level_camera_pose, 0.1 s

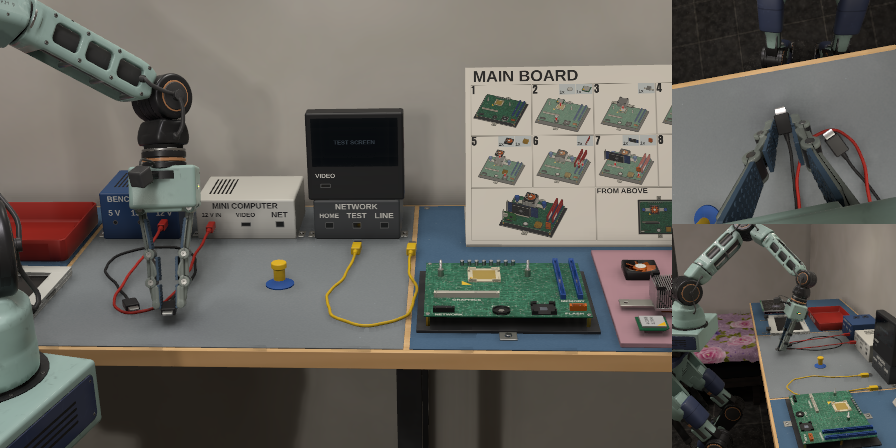R -263 644 1471, 0 94 -34, -100 0 -1, 20. Camera 682, -1 35 94, 100 4 0
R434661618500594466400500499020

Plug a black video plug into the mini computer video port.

R435658617505593465401500485000
